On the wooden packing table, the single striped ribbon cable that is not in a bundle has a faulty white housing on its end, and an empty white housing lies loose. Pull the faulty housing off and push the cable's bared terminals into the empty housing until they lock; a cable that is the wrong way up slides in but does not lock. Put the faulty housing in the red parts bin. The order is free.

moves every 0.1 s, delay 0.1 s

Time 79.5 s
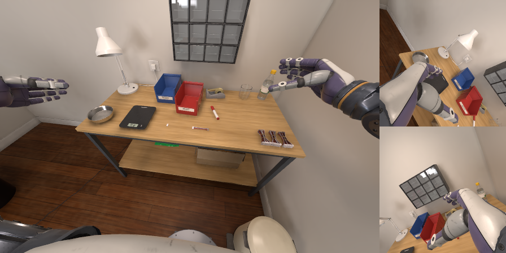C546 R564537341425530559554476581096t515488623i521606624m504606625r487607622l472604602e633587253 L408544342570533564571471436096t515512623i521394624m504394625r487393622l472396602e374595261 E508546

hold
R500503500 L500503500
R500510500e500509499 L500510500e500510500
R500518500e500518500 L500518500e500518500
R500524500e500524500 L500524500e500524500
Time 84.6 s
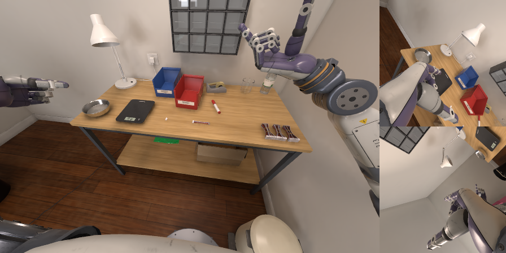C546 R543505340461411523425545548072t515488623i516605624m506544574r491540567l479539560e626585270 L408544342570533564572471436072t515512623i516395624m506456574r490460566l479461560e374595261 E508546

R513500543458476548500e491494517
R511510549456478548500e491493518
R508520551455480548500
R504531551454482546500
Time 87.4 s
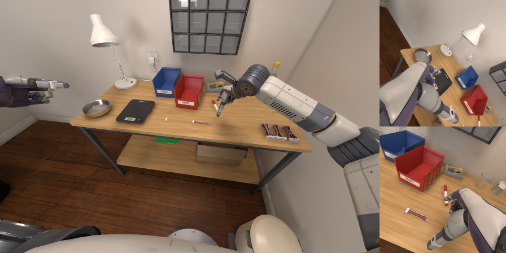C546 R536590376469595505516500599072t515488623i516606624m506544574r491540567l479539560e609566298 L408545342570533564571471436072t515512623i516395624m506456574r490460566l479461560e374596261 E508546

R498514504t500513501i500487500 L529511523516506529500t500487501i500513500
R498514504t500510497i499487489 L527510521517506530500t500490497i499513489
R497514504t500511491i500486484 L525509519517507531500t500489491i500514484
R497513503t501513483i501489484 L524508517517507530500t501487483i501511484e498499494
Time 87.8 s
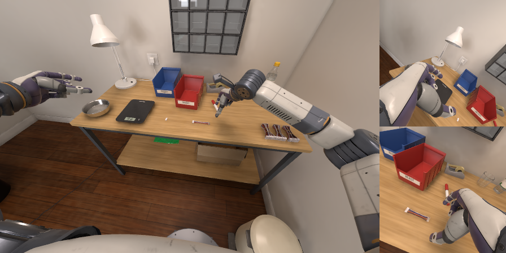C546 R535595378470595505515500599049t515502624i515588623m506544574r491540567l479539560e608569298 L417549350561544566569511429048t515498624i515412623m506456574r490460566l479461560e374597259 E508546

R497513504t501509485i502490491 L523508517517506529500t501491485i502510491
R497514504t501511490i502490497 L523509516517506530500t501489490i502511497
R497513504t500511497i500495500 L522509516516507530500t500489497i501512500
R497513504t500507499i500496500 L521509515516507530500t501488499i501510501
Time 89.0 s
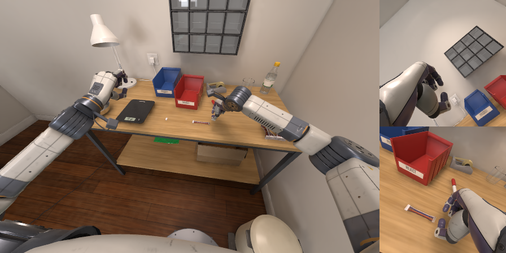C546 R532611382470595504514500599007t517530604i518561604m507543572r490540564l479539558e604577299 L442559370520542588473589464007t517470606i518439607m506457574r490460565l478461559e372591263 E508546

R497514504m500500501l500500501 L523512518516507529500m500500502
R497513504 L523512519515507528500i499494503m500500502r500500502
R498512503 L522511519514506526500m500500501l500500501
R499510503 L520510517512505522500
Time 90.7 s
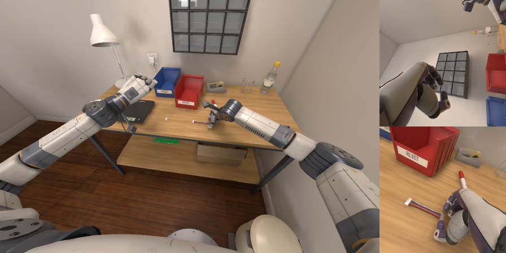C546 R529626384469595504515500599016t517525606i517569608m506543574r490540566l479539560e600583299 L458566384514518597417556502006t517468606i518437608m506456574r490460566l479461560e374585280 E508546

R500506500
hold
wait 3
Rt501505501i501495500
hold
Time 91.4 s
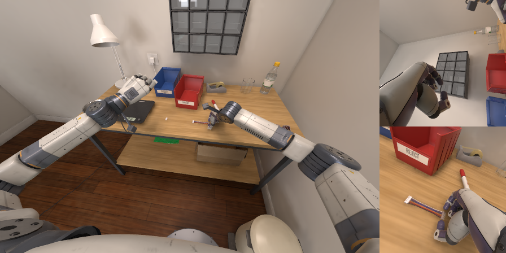C546 R529628385469595505514500599016t517525606i517569608m506543574r490540566l479539560e600584299 L458566384514518597417556502006t517468606i518437608m506456574r490460566l479461560e374585280 E508546

hold
R500502501i500495500
Ri500495500
Rt499502500i500495500
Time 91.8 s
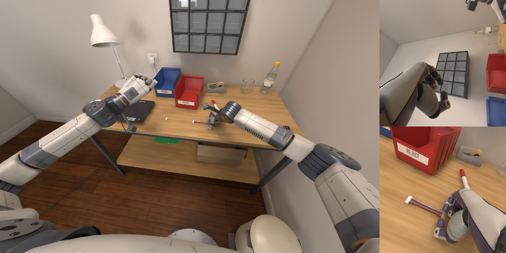C546 R529628385469595505514500599009t518529606i518563608m506543574r490540566l479539560e599584299 L458566384514518597417556502006t517468606i518437608m506456574r490460566l479461560e374585280 E508546

Rt500503500i501495500
Rt499500499i500499499
R501502500t500503498i501496498m500500499r500500498l500500499
Rt500507497i501494496m500500497r500500497l501500497
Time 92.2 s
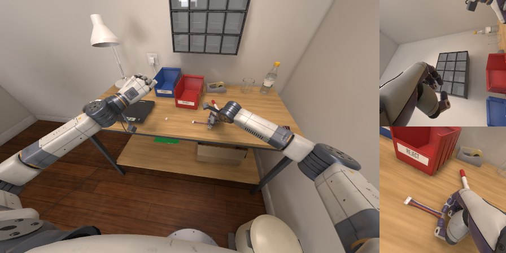C546 R529628385469595505514500599007t518530607i518560608m506543574r490540566l479539560e599584299 L458566384514518597417556502006t517468606i518437608m506456574r490460566l479461560e374585280 E508546

Ri501493496
Rt500507497i501492496m500500497r500500497l501501497
Rm500500497r500500497l501500497
Rm500500497
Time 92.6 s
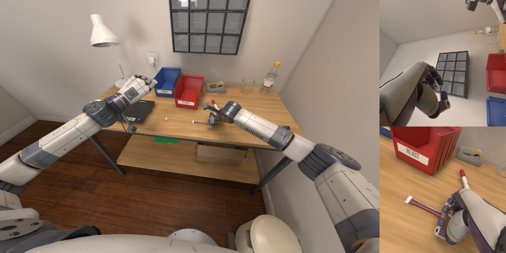C546 R529628385469595505514500599006t518531607i518561608m506543571r490540563l479539557e599584299 L458566384514518597417556502006t517468606i518437608m506456574r490460566l479461560e374585280 E508546

Rm500500497r500500497l500500498
hold
R499495499500497502500m500500497r500500497l500500498 L503507495503501506500
R497483498500493507500e510492497 L507520485508504516500
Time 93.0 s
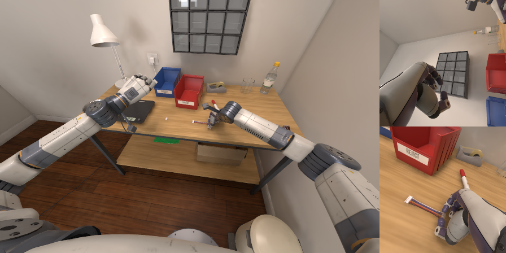C546 R529628385469595505514500599006t518531607i518561608m506543568r491540560l479540554e599584299 L458566384514518597417556502006t517468606i518437608m506456574r490460566l479461560e374585280 E508546

R494477495501487508500t500505497i501493497m500500497r499501498l500501498 L510529478512507523500
R491482493501482506500t500503498i501495498 L511531475514508526500
R489492492500479503500t500502498i501496498m500501498r499502499 L510531475514507527500
R489496493499478502500m500501500l500501500 L510531477513507527500
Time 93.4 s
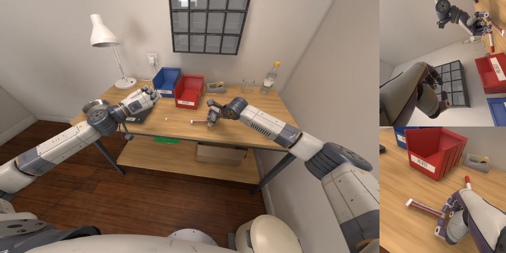C546 R527622383462592501502500600006t518531607i518561608m506543565r490540558l479540552e603582297 L461574378517509598407535513006t517468606i518437608m506456574r490460566l479461560e372585275 E508546

R488498492500477501500 L510530477513508527500
R488498492500477501500r500501501 L510529477513508528500
R490499493500479501500m500500501l500500501 L510526479512506525500
R492499494500483500500 L508522483509505521500
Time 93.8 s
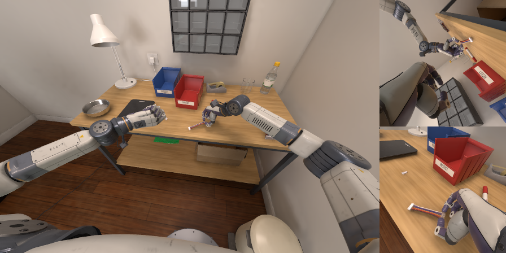C546 R522620379462592488471500596007t518531607i518561608m506544564r490542557l478541552e601581299 L466586368526498597404494526006t517468606i518437608m506456574r490460566l479461560e369578273 E508546

R493500495500485500500 L508519485507504517500
R493500495500487500500 L507517486507503516500
R494501495500487500500 L508518485507503516500
R494500495500487500500 L508518486506502516500e502484512
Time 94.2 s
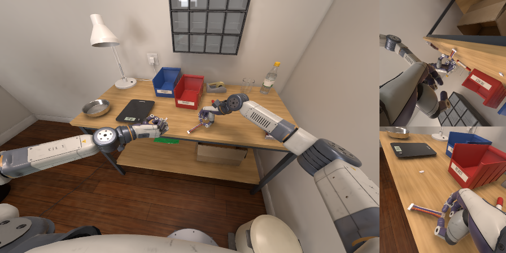C546 R519620376466591479447500585007t518531607i518561608m506544565r490542558l478541553e598581301 L470595360534493594412461529006t517468606i518437608m506456574r490460566l479461560e368567277 E508546

R494500496500488500500 L508519486505501516500e503492511
R492500495500486500500 L511522483506501519500
R490500494500482500500 L516527479508500524500
R489500493500479500500 L521530475509498529500
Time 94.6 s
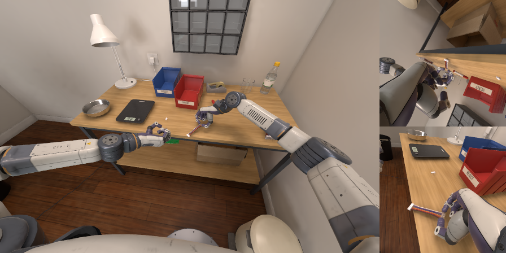C546 R516620374470591473432500574007t518531607i518561608m506544565r490542558l478541553e594582303 L474603354537493593425440526006t517468606i518437608m506456574r490460566l479461560e369563282 E508546

R489501492500478500500 L525532474509496530500
R488502491500477500500 L528531474508493529500
R487502491500477499500 L530530475508490528500
R487502491501478499500e473491511 L532528477507487528500
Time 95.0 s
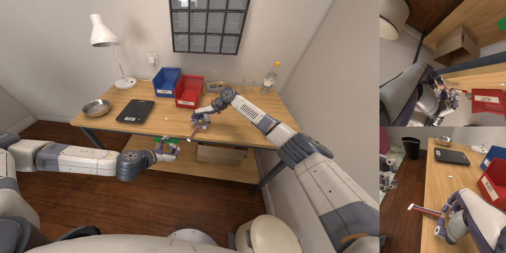C546 R512620370480591465413500550007t518531607i518561608m506544565r490542558l478541553e584581307 L483615344535496594454412513006t517468606i518437608m506456574r490460566l479461560e381568300 E508546

R487502491502478499500e473490510 L534528478507486527500
R490507492503480499500 L534524484507487524500
R492513494506485499500 L532518494506489518500
R495517496507491499500 L526511504503492511500
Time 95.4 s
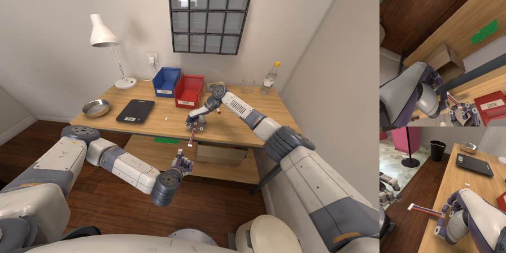C546 R508621367491592463403500525007t518531607i518561608m506544565r490542558l478541553e573578311 L494626336522497597485401500006t517468606i518437608m506456574r490460566l479461560e415586319 E508546

R497518498505496499500 L518504509
R499514500 L509501509
hold
hold
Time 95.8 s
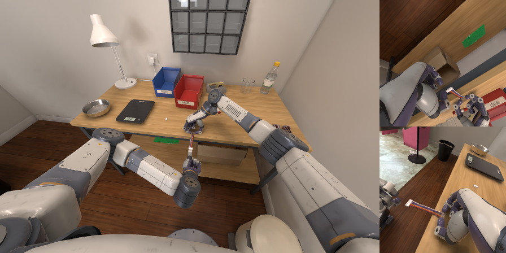C546 R506628366496595469401500513007t519531607i518561608m506544565r490542558l478541553e571581310 L503629338514495599499400495006t517468606i518437608m506456574r490460566l479461560e428591322 E508546

Rt499503498i501495498m500500499r500500499l501500499 L500500501500500500500
Rt499504498i501494498
Rt499505497i501493497r500501498 L500500502
Rt499506497i501492497m500501499 L501501507501500500500
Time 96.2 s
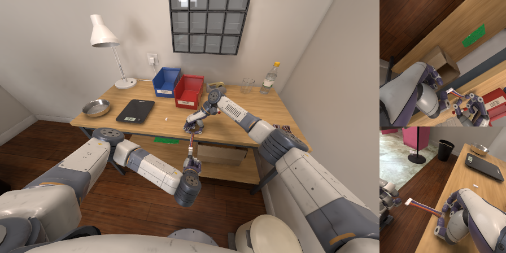C546 R506628366496595469401500513007t519531607i519561608m506544564r490542557l479541552e571581311 L503629339514495599499400495006t517468606i518437608m506456574r490460566l479461560e428591322 E508546

Ri501492496l500501499 L501501513502500500500
L501500513
Rm500500499 L500500510
L501500508
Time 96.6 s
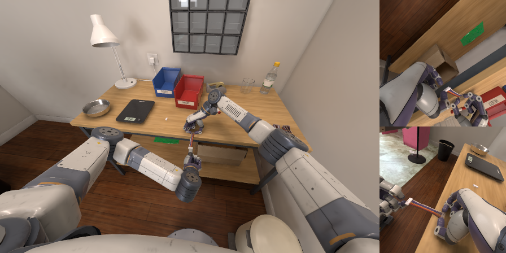C546 R506628366496595469401500513007t519531607i518561608m506545563r490543556l478542551e571581311 L503629343514493599500400493006t517468606i518437608m506456574r490460566l479461560e428590323 E508546

L501500508
L501499508
L501499507
L500500505
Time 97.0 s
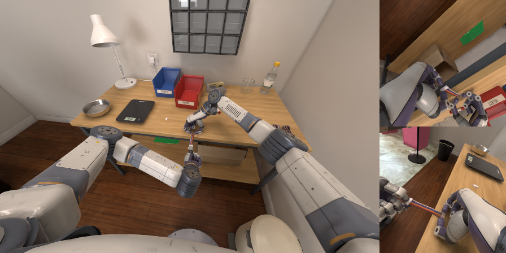C546 R506628366496595469401500513007t519531607i518561608m506545563r490543556l478542551e571581311 L504629346514493599500400493006t517468606i518437608m506456574r490460566l479461560e428589323 E508546

hold
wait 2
Lt500495500i500505500
hold
Li500505500
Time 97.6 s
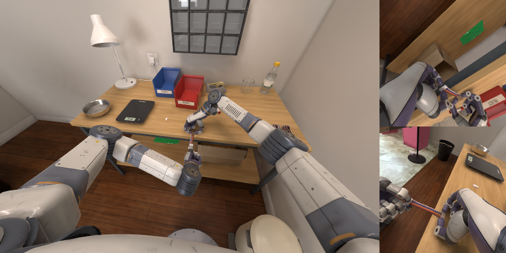C546 R506628366496595469401500513007t519531607i518561608m506545563r490543556l478542551e571581311 L504629347514493599499400493005t517468606i518438608m506456574r490460566l479461560e427588323 E508546

Li501505500
Li501505500
Lt500504501i501505500
Lt500499499i500504498
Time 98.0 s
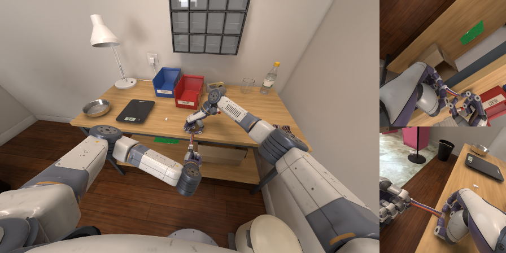C546 R506628366496595469401500513007t519531607i518561608m506545563r490543556l478542551e571581311 L504629347514493599499400493000t517463606i519445608m506456574r490460566l479461560e427588323 E508546

Lt502489493i502511492m500500497r500499498l500500498
Lt503479487i504517486r500500497
Lt503479486i504518485m500500497l501500497
Lt503479487i504519486m500500497r500500497l501499497
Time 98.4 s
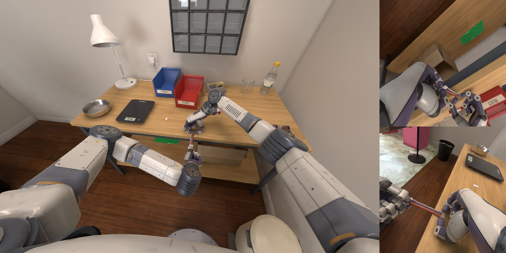C546 R506628366496595469401500513007t519531607i518561608m506545563r490543556l478542551e571581311 L504629347514493599499400493000t518462605i520448606m506456572r490459564l479461558e427588323 E508546

Lm500500497r500500497
Lm500500497r500500497l501500498
Lt503479486i505520485m500500497r500500497l500500498
hold
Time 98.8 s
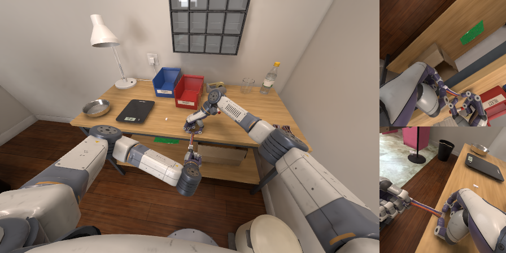C546 R506628366496595469401500513007t519531607i518561608m506545563r490543556l478542551e572581311 L504629347514493599499400493000t518462605i519448607m506456569r490460561l479460555e427588323 E508546

R500500501 Li505520484m500500497r500499497l500500498
hold
Lt503479485m500500497l500499498
R500501500
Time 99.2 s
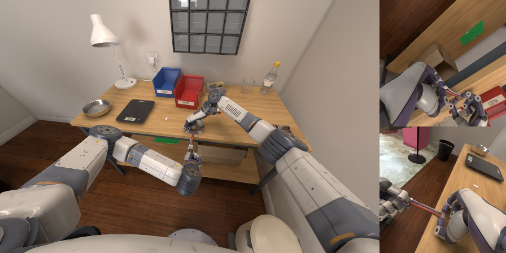C546 R506628366496595469401500513007t519531607i518561608m506545563r490543556l478542551e572581310 L504629347514493599499400493000t518462606i519449607m507456565r490459558l479460553e427588323 E508546

R500500500 Lm500499498r499499499
hold
Ll500499499
Lr500499499
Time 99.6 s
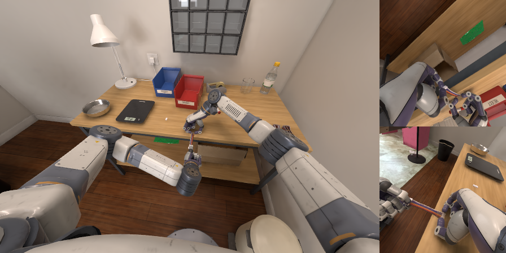C546 R506628366496595469401500513007t518531607i518561608m506545563r490543556l478542551e572581310 L504629347514493599499400493000t518462606i519449607m507455563r490458557l478459552e427588323 E508546

Ri501492497
Rt500503498i501496499
Rt500499500i500501500
Rt500497500i500503500
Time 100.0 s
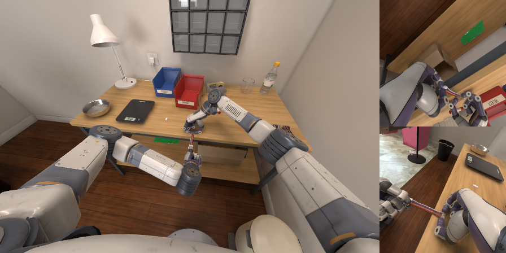C546 R506628366496595469401500513007t518531607i518561608m506545563r490543556l478542551e572581310 L504629347514493599499400493000t518462606i519449607m507455563r490458556l478458551e427588323 E508546

Rt499495500i499505500
Rt499495500i499507500m500499503r500499502l500499502
Rm500498507r500497504
Rm500498507r500497505l501498506
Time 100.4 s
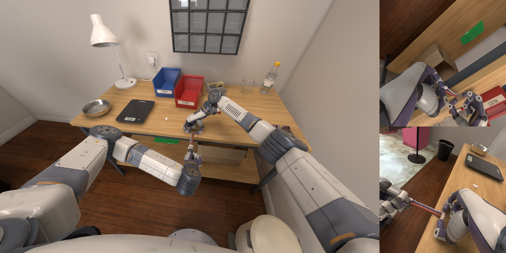C546 R506628366496595469401500513014t518527607i518565608m506545563r490543556l478542551e572581310 L504629346514493599499400493000t517462605i519449607m507455563r490458556l478458551e427588323 E508546

Rm500499507r500499506l500499503
Rt499499499m500500505r500500504l501498504
Rr500501503l501498503
Rm500501502r500500502l501499503
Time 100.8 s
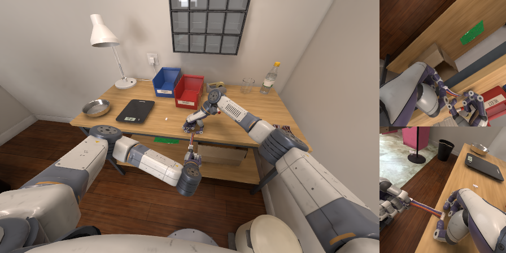C546 R506628366496595469401500513016t517525607i517568608m506543572r490540563l478540556e572581310 L504629347514493599499400493000t517462605i519449607m507455563r490458556l478458551e427588323 E508546

Rt500501500r500500502
hold
R500498500501500501500l500500501
R501491498504503503500
R502485497508505505500
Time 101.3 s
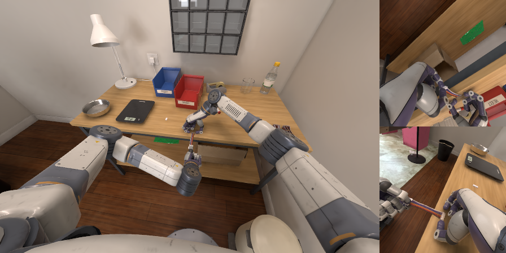C546 R506627366495595469401499513016t517525606i517568608m506544574r490540566l479539559e572581310 L504629346514493599499400493000t517462605i519449607m507455563r490458556l478458551e427588323 E508546

R503485495510507507500
R503489494511508508500
R503494494512508509500
R503495494512508509500
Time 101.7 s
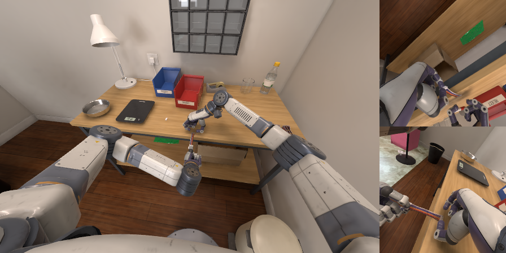C546 R506622365485597483403489521016t517526606i517568608m506544574r490540566l479539560e585584306 L504629347514493599499400493000t517462605i519449607m507455563r490458556l478458551e427588323 E508546

R503495494512508509500
R502496495511507509500
R501497497507504506500
hold
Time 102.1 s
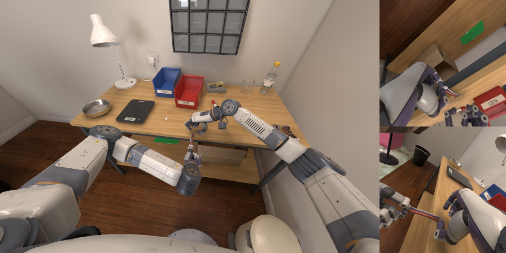C546 R507620364472596501408473528016t517526606i517568608m506544574r490540566l479539560e596591297 L504629347514493599499400493000t517462605i519449607m507455563r490458556l478458551e427588323 E508546

hold
hold
hold
Rt501500500i500501500
Rt515508503i499510505m500500508r500500502
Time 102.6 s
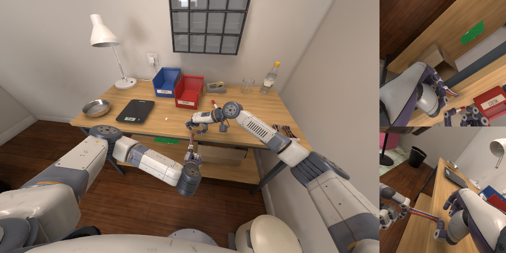C546 R507620363470595504409471529016t517525606i517568608m506544574r490540566l479539560e597592296 L504629347514493599499400493000t517462605i519449607m507455563r490458556l478458551e427588323 E508546

Rt538525500i500532510m498513535r500499518l500499507
Rt547544489i503557501m497559551r496527549l496510532
Rt535556474i506562484m498602523r492580545l487547543
Rt504557466i508538483m500591496r493599515l480578521
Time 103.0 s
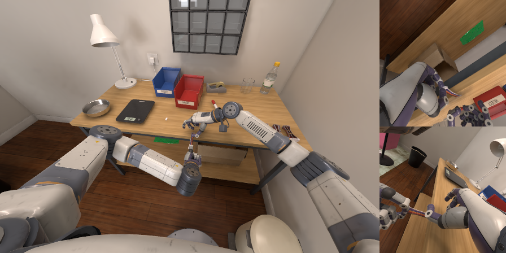C546 R507620363470595504409471529024t561555604i518613616m503575623r488549602l479541581e597592296 L504629347514493599499400493000t517462605i519449607m507455563r490458556l478458551e427588323 E508546

Rt493538474i507514490l484570498
Rt491518486i504503498m501513490l491539484
Rt494502500i498489510m500493505r500504497l499512491
Rt495484511i491459525m499453519r501477513l501494504
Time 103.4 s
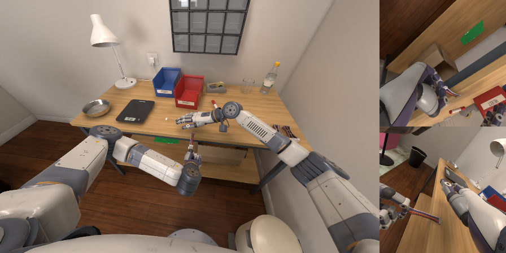C546 R507620363470595504409471529027t561602573i526639601m504647608r483638604l459618590e597592296 L504629346514493599499400493000t517462605i519449607m507455563r490458556l478458551e427588323 E508546

Rt487469515i492428525m500410499r504426509l508456514
Rt476458508i495427513m502412466r507407473l516425493
Rt469457498i500447500m503445450r506432452l516432465
Rt477471495i500475496r504473458l518467458
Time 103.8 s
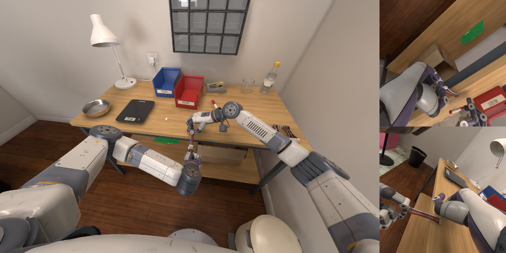C546 R507620363471595504409471529000t541568588i516565628m505551598r488551600l463553596e597592296 L504629346514493599499400493000t517462605i519449607m507455563r490458556l478458551e427588323 E508546

Rt488486495l507494477
Rt494495496i500495499m500499496r500499493l501499493
R500502500r500500495l500500497
R499506500500501500500t497498498
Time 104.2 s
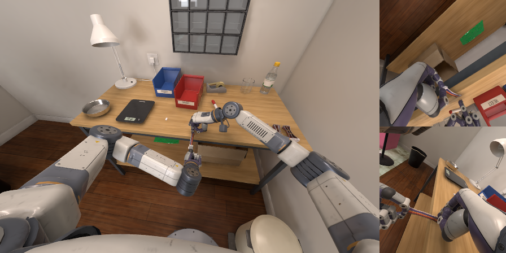C546 R507620363470595504409471529000t524546583i517550625m506543575r490540570l478538562e597592296 L504629347514493599499400493000t517462605i519449607m507455563r490458556l478458551e427588323 E508546

R499510500
R499510500
R500509500
R500508500i500501500
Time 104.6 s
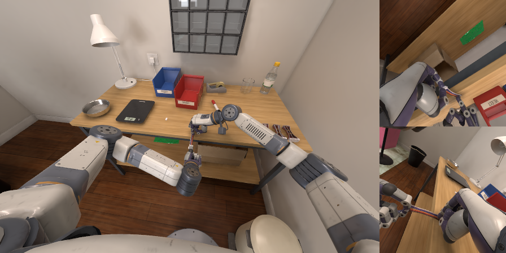C546 R507623363470595504409471530000t521544581i517548624m506543574r490540566l478539560e596593296 L504629347514493599499400493000t517462605i519449607m507455563r490458556l478458551e427588323 E508546

R501510500
R501512500i500502501
R502515500i499504501
Ri499503501
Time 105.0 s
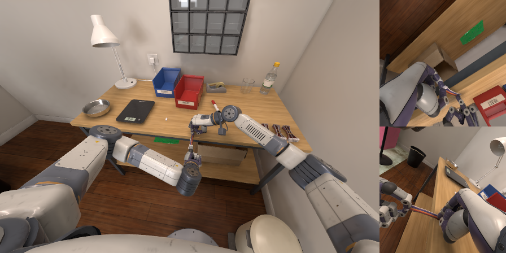C546 R507623364469595505409469529000t521544581i517548624m506543574r490540566l478539560e596594296 L504629347514493599499400493000t518462606i519449607m507455563r490458556l478458551e427588323 E508546

Ri500501500
Ri500502501
R501514500
Ri499502501
hold
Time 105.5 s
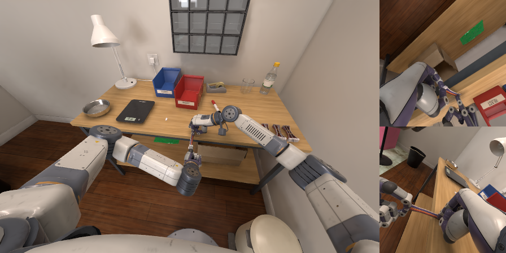C546 R507624364469595505410469529000t521544581i517548624m506543574r490540566l478539560e596594296 L504629347514493599499400493000t518462606i519449607m507455563r490458556l478458551e427588324 E508546

hold
hold
L500505502507500499500
L501509503514500498500
L501511504518500497500
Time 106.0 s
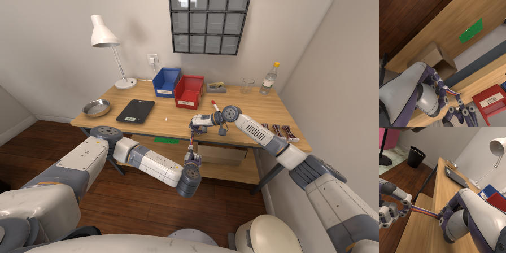C546 R507623364469595505410469529000t521544581i517548625m506543574r490540566l478539560e596594296 L504630347514487598498401487000t518462606i519449607m507455563r490458556l478458551e428589323 E508546

L501510505519500497500
L500510506519500498500
L501510507519500498500
L501510507518500497500e508516492
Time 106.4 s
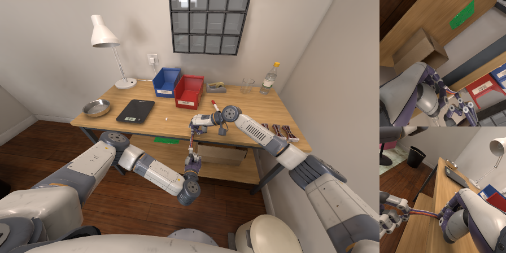C546 R507623364469595505410469529000t521544581i517548625m506543574r490540566l478539560e596594296 L504632348513461591495408461000t518462605i519449607m507455563r490458556l478458551e432595321 E508546

L501509508518500497500e505520488
L501509509518500498500e503522486
L501508509518500498500e504521485
L501507509518500498500t503480487i505520483r500499500e505520485
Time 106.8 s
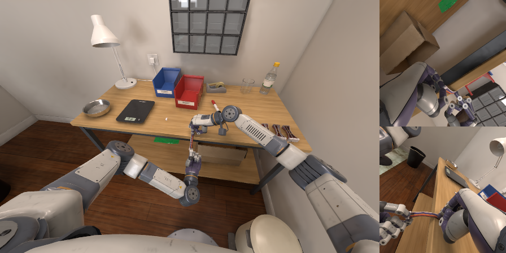C545 R507623364469595505410469529000t521544581i517548625m506543574r490540566l478539560e596594296 L504635350511438578491421439000t518462605i519449607m507455563r490458556l478458551e434603317 E508546

L501507510518500498500e506520484
L501507510518500498500e508519485
L501506511518500498500e511518485
L501506511518500497500e514516485
